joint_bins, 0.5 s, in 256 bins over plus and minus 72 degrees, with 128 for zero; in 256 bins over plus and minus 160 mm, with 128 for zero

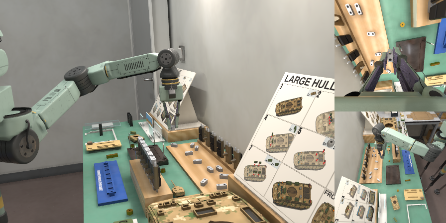R joints -55 114 83 82 67 99 71, 763 96 964, 1 1 -100, -98 21 -1, 14. Torso joints 566. Base. Camera 459 -1035 1275, 24 95 -22, 96 -26 -6

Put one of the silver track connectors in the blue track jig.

96 125 107 168 121 130 105 1 128 128 128 128
